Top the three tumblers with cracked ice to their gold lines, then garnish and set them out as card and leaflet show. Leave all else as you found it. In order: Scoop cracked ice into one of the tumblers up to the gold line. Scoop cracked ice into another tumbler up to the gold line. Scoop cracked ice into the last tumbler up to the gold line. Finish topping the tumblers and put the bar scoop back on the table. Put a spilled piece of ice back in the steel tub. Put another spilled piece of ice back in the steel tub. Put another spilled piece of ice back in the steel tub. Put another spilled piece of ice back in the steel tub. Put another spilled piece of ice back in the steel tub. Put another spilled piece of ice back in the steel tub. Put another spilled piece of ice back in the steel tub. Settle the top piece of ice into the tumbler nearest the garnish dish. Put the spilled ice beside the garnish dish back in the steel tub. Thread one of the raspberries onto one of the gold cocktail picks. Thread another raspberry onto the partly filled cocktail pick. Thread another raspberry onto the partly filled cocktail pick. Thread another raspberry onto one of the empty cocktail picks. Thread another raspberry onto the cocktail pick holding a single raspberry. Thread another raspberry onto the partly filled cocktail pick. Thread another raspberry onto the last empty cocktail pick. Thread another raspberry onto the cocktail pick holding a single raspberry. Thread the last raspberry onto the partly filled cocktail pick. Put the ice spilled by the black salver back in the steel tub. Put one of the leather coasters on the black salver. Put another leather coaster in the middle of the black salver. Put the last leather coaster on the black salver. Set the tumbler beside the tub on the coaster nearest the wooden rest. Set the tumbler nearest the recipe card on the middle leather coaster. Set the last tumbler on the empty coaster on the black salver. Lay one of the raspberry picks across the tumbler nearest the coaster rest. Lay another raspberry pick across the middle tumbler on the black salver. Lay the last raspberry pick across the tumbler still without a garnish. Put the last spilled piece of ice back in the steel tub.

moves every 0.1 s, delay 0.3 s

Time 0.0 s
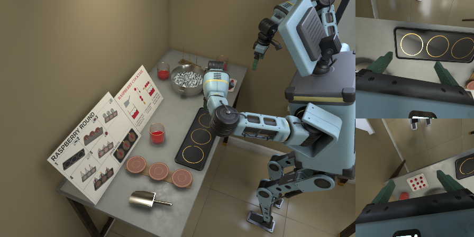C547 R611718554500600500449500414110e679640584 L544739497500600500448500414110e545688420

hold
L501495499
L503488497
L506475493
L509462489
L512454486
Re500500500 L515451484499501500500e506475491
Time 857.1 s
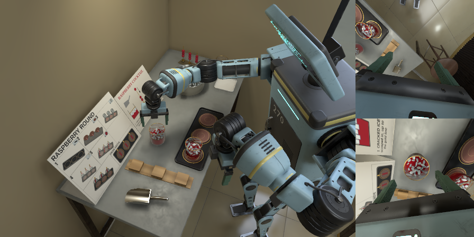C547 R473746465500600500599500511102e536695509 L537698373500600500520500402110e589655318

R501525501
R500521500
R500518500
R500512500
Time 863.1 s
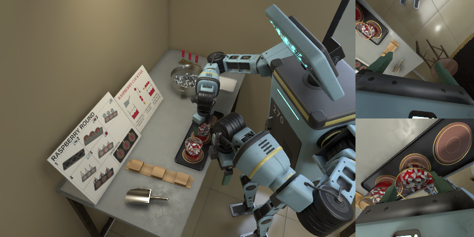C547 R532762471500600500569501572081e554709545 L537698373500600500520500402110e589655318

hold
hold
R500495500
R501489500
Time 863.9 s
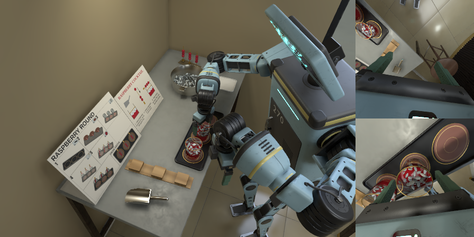C547 R532759471500600500569500572101e553709545 L537698373500600500520500402110e589655318

R515481538499487502500
R517486546499485502500
R518490549499484502500
R517493549499483502500
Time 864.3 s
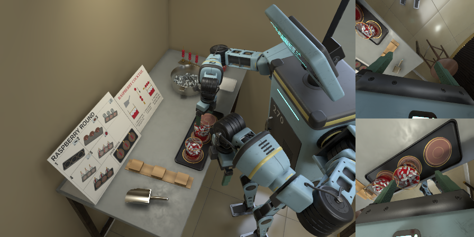C547 R536746480498600499561502580101e556702552 L537699373500600500520500402110e589655318

R517495550499483502500
R516496551499483502500
R516498551500484502500
R516500551500484501500
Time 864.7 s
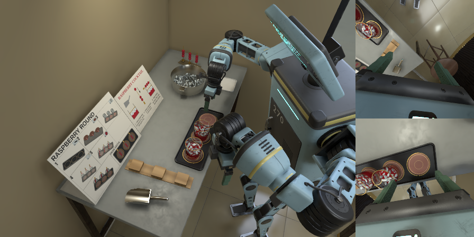C547 R543742502494600497538505592101e576692571 L537698373500600500520500402110e589655318

R515502551500483501500e558467507
R514503551500483502500
R514503551501484502500
R515504552501484501500
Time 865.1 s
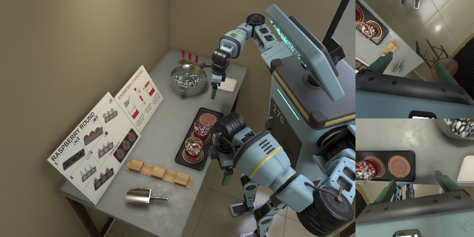C547 R550741522493600495517506598101e603675582 L537698373500600500520500402110e589655318

R514505551501483501500
R513505551502483501500e529490493
R513505552502483501500e524495494
R514505552502484500500e519496495
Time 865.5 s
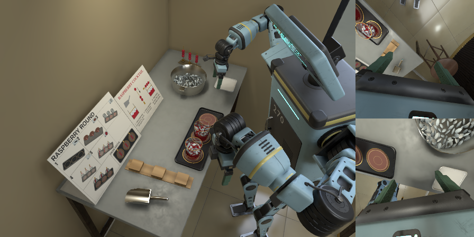C547 R556743545492600495491505600101e625663581 L537699373500600500520500402110e590655318

R514504552502484500500e514498496
R514505552502483500500e510501498
R514503552502483499500e507503499
R515502552502484499500e505504500
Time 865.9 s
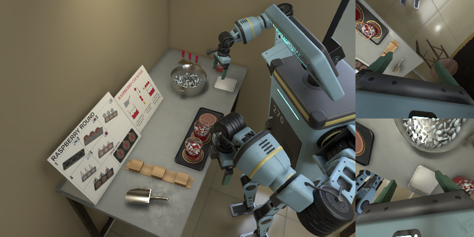C547 R563745571493600496464502593101e636659578 L537698373499600500520500402110e590655318

R515501551502484499500e502505501
R514499551503484499500e499506502
R514498550503484498500e496507502
R513496546502485498500e494507503
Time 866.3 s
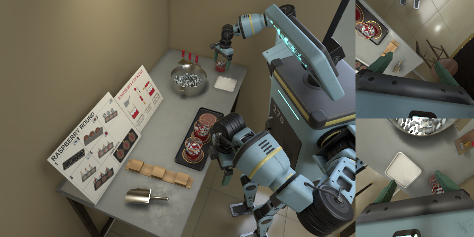C547 R569746594496600497442500581101e639661578 L537699373500600500520500402110e589655318

R510496534502489499500
R507498521501493499500
R504499510
R500499503501499500500
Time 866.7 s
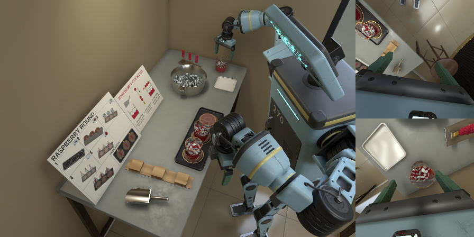C547 R575745615499600499425500566101e638664579 L537698373500600500520500402110e589655318

hold
hold
R499506502
R497513503
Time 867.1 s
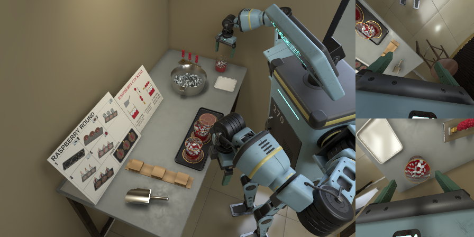C547 R577744619500600500422500563101e637664579 L537699373500600500520500402110e590655318

R495520503
R496523503
R498524502
R500522501
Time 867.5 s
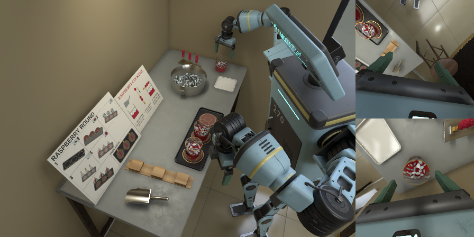C547 R576747620500600500422500563101e636665580 L537698373500600500520500402110e590655318

R500518500
R500514500e497507501
R499510500
R500507499
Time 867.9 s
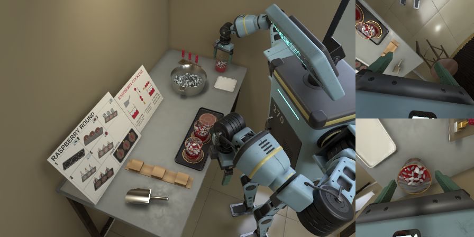C547 R575757621500600500422500563101e631669581 L537698373500600500520500402110e590655318

hold
R500501500
hold
R500500500500500500460
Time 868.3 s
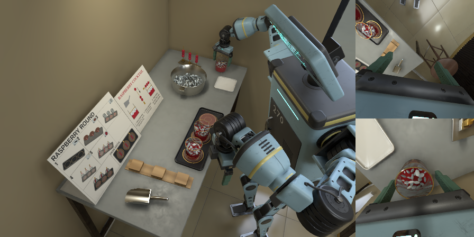C547 R575762621500600500422500563101e630671582 L537698373500600500520500402110e589655318

R500500500500500500460
R500500500500500500460
R500500500500500500460
R500500500500500500490
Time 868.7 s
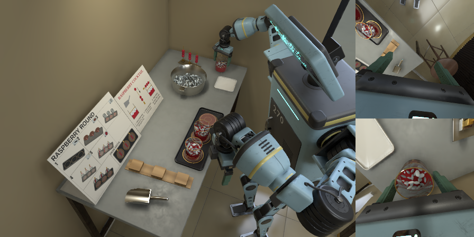C547 R575762621500600500422500563085e630671582 L537698373500600500520500402110e589655318

R500500500500500500490
R500500500500500500490
hold
hold
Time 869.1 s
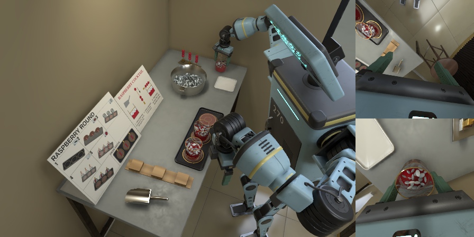C547 R575762621500600500422500563081e630671582 L537698373500600500520500402110e589655318

hold
hold
R500496500
R500490499
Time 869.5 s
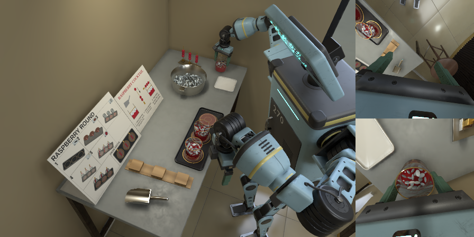C547 R575762621500600500422500563081e630671582 L537698373500600500520500402110e589655318

R499482493500501500500
R498477484500503500500
R497474471500505500500
R495476459500506499500e517485494
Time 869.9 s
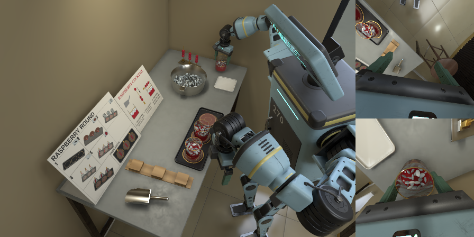C547 R575760620500600500422500563081e631670581 L537698373500600500520500402110e589655318

R493479452500508499500e514487494
R492483450499509500500e510487494
R492487448499509500500e505488495
R490489448500509500500e500492498
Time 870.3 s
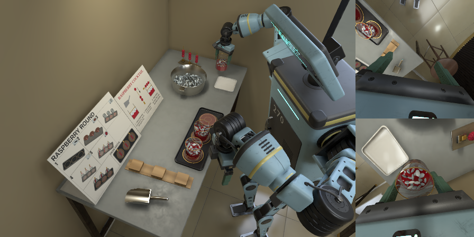C547 R573751609500600500426500568081e637664579 L537698373500600500520500402110e589655318

R489493447500510499500e495496501
R488497447499511499500e490499502
R487500447499511500500e485502504
R487501448500511500500e480506506
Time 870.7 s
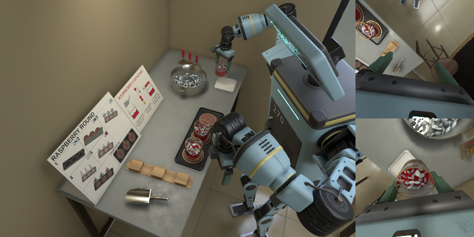C547 R569745586500600501436499577081e639659577 L537698373500600500520500402110e589655318

R487502448500512500500e474510507
R486505448500512499500e467515508
R484506449500512500500e461520507
R484506449500513500500
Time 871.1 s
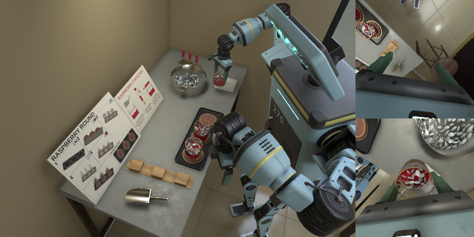C547 R564745562500600500450499587081e633660579 L537698373499600500520500402110e590655318

R484505449500514500500
R484505449500514500500
R483504449500514500500
R482502449500515500500
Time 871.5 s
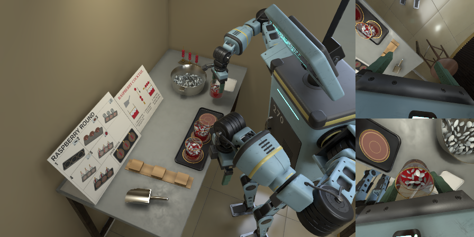C547 R556748536500600500470500595081e616668582 L537698373500600500520500402110e589655318

R483499451500515500500
R484498455500514500500
R488497466500510500500
R493497478500506500500
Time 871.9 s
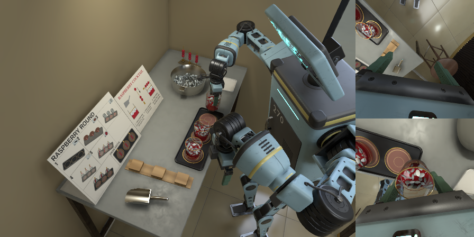C547 R549750514500600500492500600081e592683579 L537698373500600500520500402110e589655318

R497498490499503500500
hold
R500499501500500500500
hold
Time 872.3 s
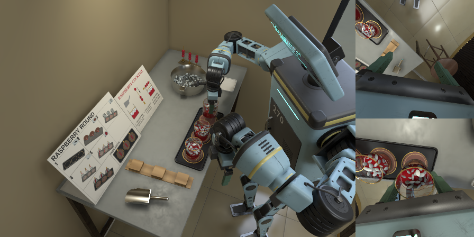C547 R544749500500600500506500600081e576694571 L537698373500600500520500402110e589655318

hold
hold
hold
hold
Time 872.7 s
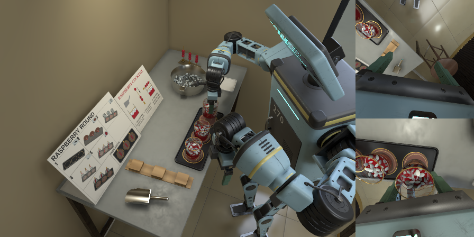C547 R544749501500600500506500600081e576694571 L537698373500600500520500402110e589655318

hold
R500506500e499498500
R500513500500501500500
R500518500
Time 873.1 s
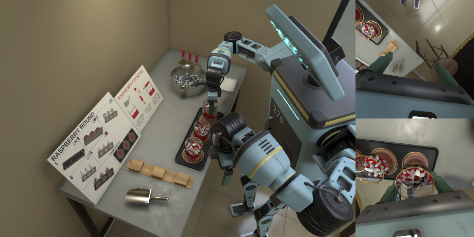C547 R544749500500600500506500600081e576694571 L537698373500600500520500402110e589655318

R500520501
R500517501
R500511500
R500505499
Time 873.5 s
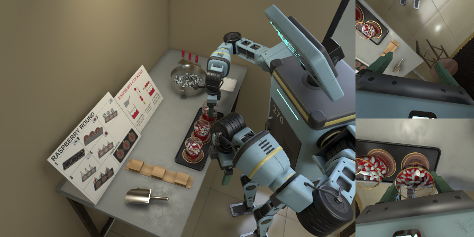C547 R544756501500600500507500600081e576695571 L537698373500600500520500402110e589655318

R501502499
hold
R500500500
hold
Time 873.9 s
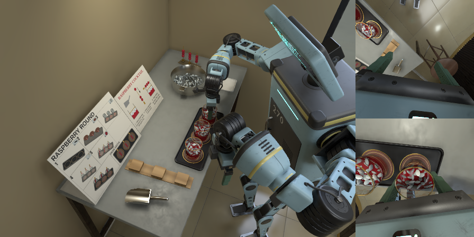C547 R544760501500600500507500600081e576697570 L537698373500600500520500402110e589655318

hold
R500500500500500500521
hold
hold
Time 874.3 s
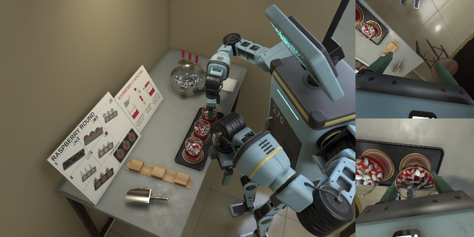C547 R544761501500600500507500600081e576697570 L537698373500600500520500402110e589655318

hold
hold
hold
hold
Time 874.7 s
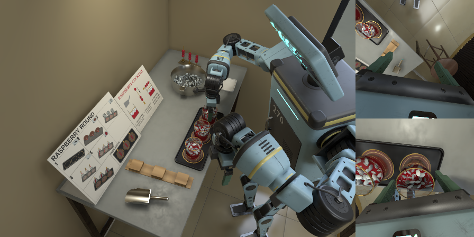C547 R544761501500600500507500600102e576697570 L537698373500600500520500402110e589655318

hold
R500495500
R500488501500500500496
R500478502
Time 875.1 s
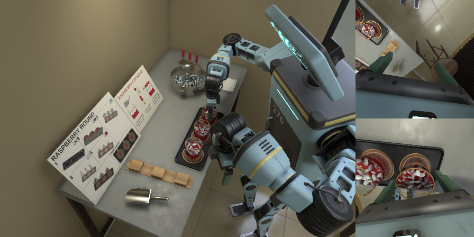C547 R544761501500600500507500600102e576697570 L537698373500600500520500402110e589655318

R499471503501502500491
R496471510502506501500
R493474519503510502492
R490480528505513503500
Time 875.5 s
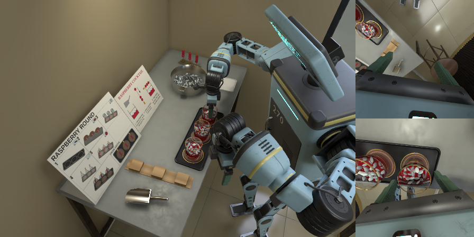C547 R544754501500600500507500600092e576695571 L537698373500600500520500402110e589655318

R488485534506516503494
R488489536506517504500
R487492537507517505493
R488495538507517505500
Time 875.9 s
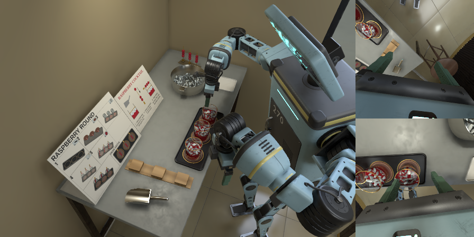C547 R540743511497600506524495597077e580690574 L537698373500600500520500402110e589655318

R489497538507516505494
R489499538508516506500
R489501537508516506494
R490502537508516506500
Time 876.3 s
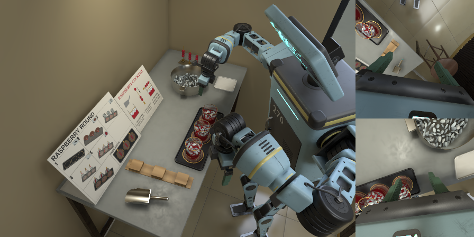C547 R535740527492598517549489586064e587685577 L537698373500600500520500402110e589655318

R491502537509515506495
R491502537509515505500
R491503537509516505494
R492504536509515506500
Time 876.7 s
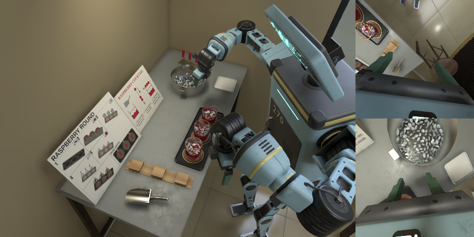C547 R530740544490594531570485570053e592682579 L537698373500600500520500402110e589655318

R493504536510515506494
R493504536510515505500
R493504536509515505495
R493504536509516505500
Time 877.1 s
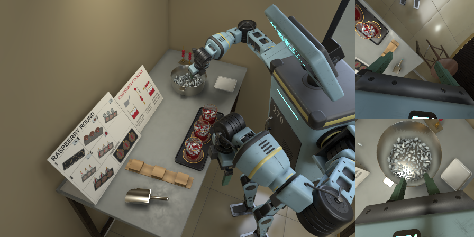C547 R527742561491588546585483550041e593682580 L537698373500600500520500402110e589655318

R494504535510516504494
R494504535510515503500
R495503535509515504493
R496503535509516504500
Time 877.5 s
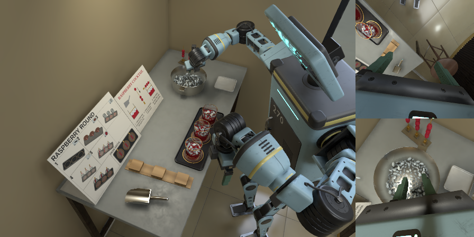C547 R523743577498580559596484525030e592683579 L537698373500600500520500402110e589655318

R496502534509516503500
R496502534509516502500e485507493
R496501534508516502500
R496498535508517503500
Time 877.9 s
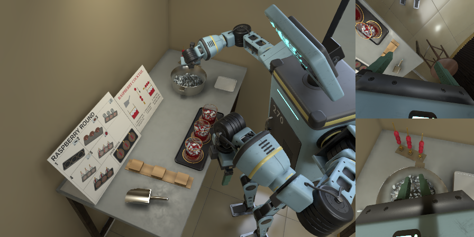C547 R522745591508573568599487502023e588687577 L537698373500600500520500402110e589655318

R497499534508517502497
R497496534507517502500
R498493533506516502500
R499491530504516502500
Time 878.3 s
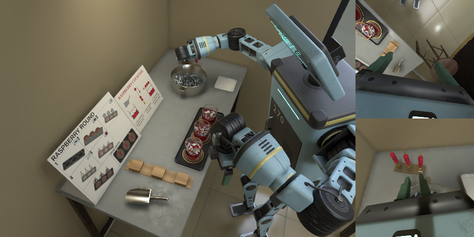C547 R520745606524564573597492475023e581691574 L537699373500600500520500402110e590655318

R499490526503515502500
R499491519503511501500
R499492513502507500500
R499494507501504500500
